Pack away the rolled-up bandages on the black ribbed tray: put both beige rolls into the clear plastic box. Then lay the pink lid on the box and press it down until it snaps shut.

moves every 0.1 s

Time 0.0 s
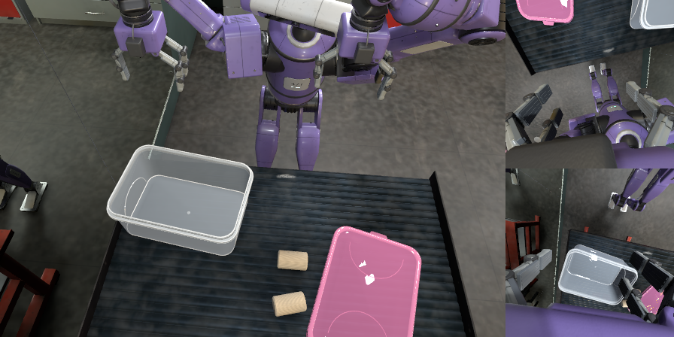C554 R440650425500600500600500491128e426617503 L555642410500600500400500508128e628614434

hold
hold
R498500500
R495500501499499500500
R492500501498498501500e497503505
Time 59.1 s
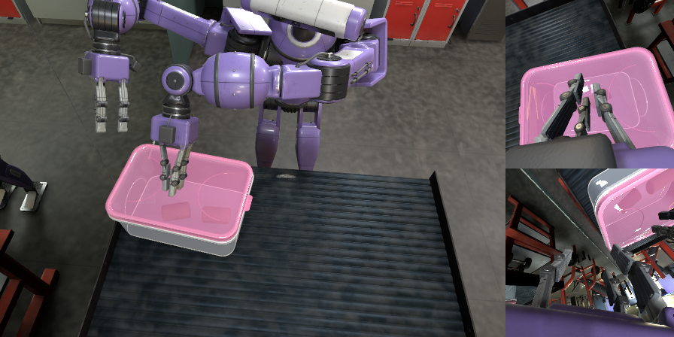C554 R407670409487579440565460435070e407656522 L451684371487578439402500520014e542640413

L499515500
L499517500
L499518500
hold
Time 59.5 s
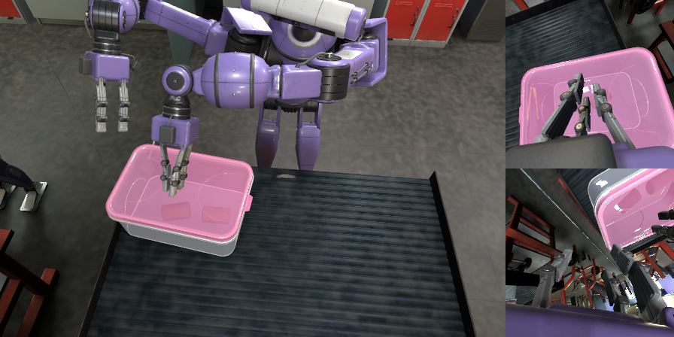C554 R407670409487579440565461435070e407656522 L451685371488578438402500520014e542640413

L498519500
hold
hold
R499500498500500499540 L498507500502501500540
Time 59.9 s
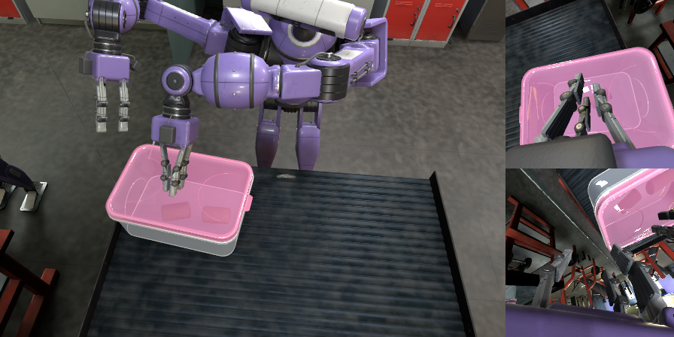C554 R407670409487579440565461435070e407656522 L451685371488578438402500520014e542640413

R499500498500500499540 L500493500502501500540
R499500499500500500540 L506474500501501500540
R500499501500500501540 L515456501499500501540e514483501
R502499502500500500540 L528458502500500501540
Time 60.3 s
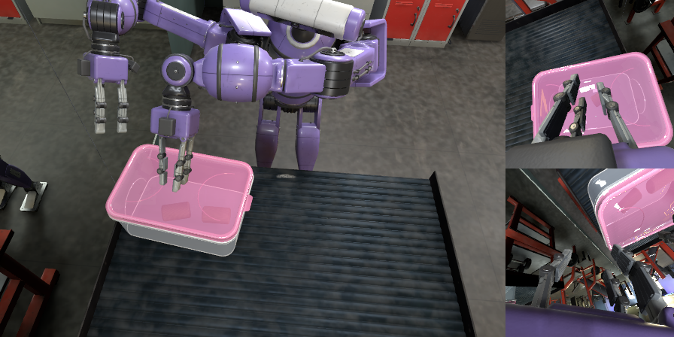C554 R406670408487579440564460435076e407656522 L454675371488579440402500521039e545636414

R501500500500500500540 L538467500500500500540
R500501498500500500536 L542472498500500500540
R500501499 L541474499501500500540
L534479500501499500540
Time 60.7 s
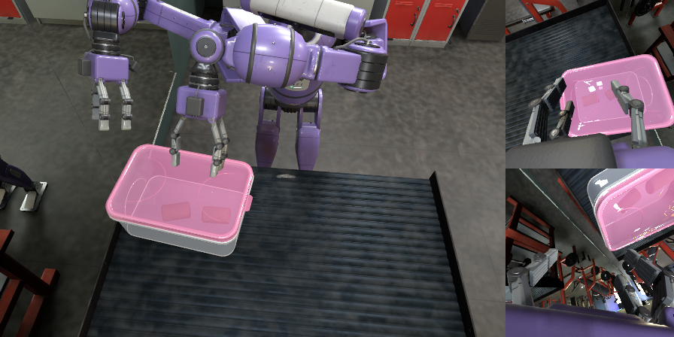C554 R407670408488579440564460435120e407656522 L471661371487579440402500521093e562629411

L524484501500499500535
L512493500500500499500
L503499499
hold
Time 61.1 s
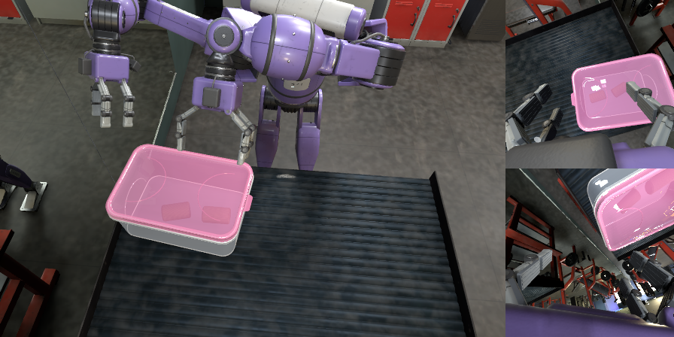C554 R407670408488579440564460435128e407656522 L477657371487579439402500521128e568627411

hold
hold
hold
hold
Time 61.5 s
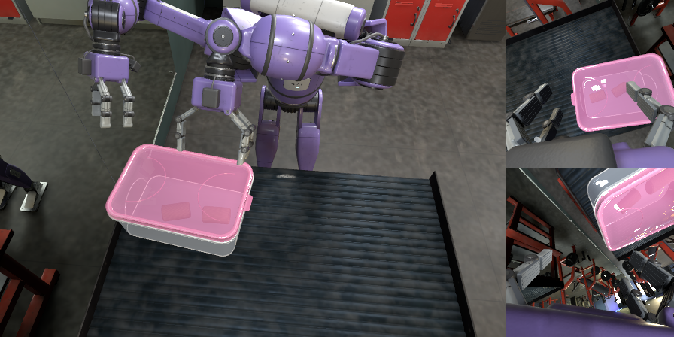C554 R407670408488579440564460435128e407656522 L477657371487579440402500521128e567626411

hold
hold
hold
hold
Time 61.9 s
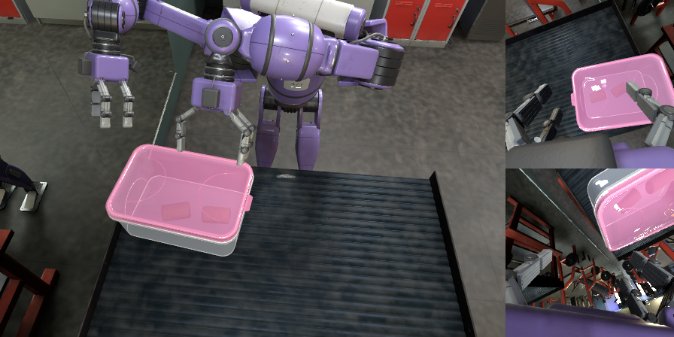C554 R407670408488579440564460435128e407656522 L477657371487579440402500521128e567626411

hold
hold
hold
hold
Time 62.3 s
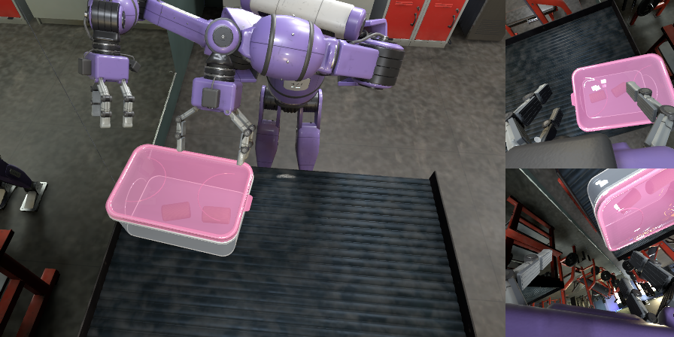C554 R407670408488579440564460435128e407656522 L477657371487579440402500521128e567626411

done
